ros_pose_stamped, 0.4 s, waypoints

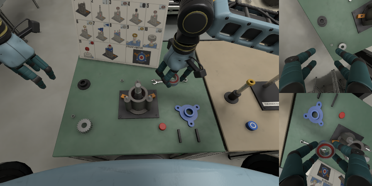R 393 -122 161, 0 0 -100, -45 89 0, 35, tips 19 -26 130, 19 26 130, -19 25 130, -19 -25 131. L 370 290 216, 0 0 -100, -50 -87 0, 48, tips 19 32 131, 19 -32 131, -19 -32 131, -19 32 131. Base. Camera 120 -1 539, 49 -1 -87, -3 -100 0
right_pose: {position: {x: 0.3929, y: -0.1223, z: 0.1610}, orientation: {x: -0.230, y: 0.973, z: -0.002, w: 0.001}}
right_gripper: {position: 0.0352}
right_thumb: {thumb_x: 0.0187, thumb_y: -0.0256, thumb_z: 0.1302}
right_index: {index_x: 0.0186, index_y: 0.0258, index_z: 0.1303}
right_middle: {middle_x: -0.0186, middle_y: 0.0249, middle_z: 0.1305}
right_ring: {ring_x: -0.0186, ring_y: -0.0255, ring_z: 0.1305}
left_pose: {position: {x: 0.3695, y: 0.2904, z: 0.2163}, orientation: {x: 0.966, y: -0.258, z: 0.000, w: 0.000}}
left_gripper: {position: 0.0484}
left_thumb: {thumb_x: 0.0188, thumb_y: 0.0323, thumb_z: 0.1309}
left_index: {index_x: 0.0186, index_y: -0.0323, index_z: 0.1314}
left_middle: {middle_x: -0.0186, middle_y: -0.0325, middle_z: 0.1312}
left_ring: {ring_x: -0.0186, ring_y: 0.0319, ring_z: 0.1310}
base: {forward: 0.0000, left: 0.0000, turn_left: 0.000}

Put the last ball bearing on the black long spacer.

right_pose: {position: {x: 0.3710, y: -0.0061, z: 0.1955}, orientation: {x: -0.255, y: 0.967, z: 0.002, w: 0.000}}
right_gripper: {position: 0.0204}
right_thumb: {thumb_x: 0.0182, thumb_y: -0.0187, thumb_z: 0.1284}
right_index: {index_x: 0.0186, index_y: 0.0158, index_z: 0.1280}
right_middle: {middle_x: -0.0186, middle_y: 0.0149, middle_z: 0.1281}
right_ring: {ring_x: -0.0186, ring_y: -0.0147, ring_z: 0.1276}
left_pose: {position: {x: 0.3693, y: 0.2914, z: 0.2161}, orientation: {x: 0.966, y: -0.258, z: 0.000, w: 0.001}}
left_gripper: {position: 0.0488}
left_thumb: {thumb_x: 0.0189, thumb_y: 0.0322, thumb_z: 0.1310}
left_index: {index_x: 0.0186, index_y: -0.0326, index_z: 0.1314}
left_middle: {middle_x: -0.0186, middle_y: -0.0322, middle_z: 0.1312}
left_ring: {ring_x: -0.0186, ring_y: 0.0326, ring_z: 0.1311}
